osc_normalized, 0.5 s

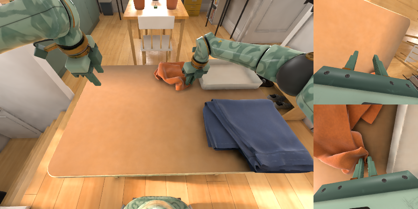R 671 -169 17, 12 9 -99, 28 -96 -5, 12. L 529 207 175, 26 0 -96, 96 0 26, 44. Base. Head 0 53. Camera 185 0 462, 61 0 -80, 0 -100 0

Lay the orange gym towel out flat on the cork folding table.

[-0.013, 0.038, 0.003, 0.000, 0.009, 0.000, 0.89, 0.000, 0.000, 0.000, 0.000, 0.000, 0.000, 0.20, 0.000, 0.000, 0.000, 0.000, 0.000]
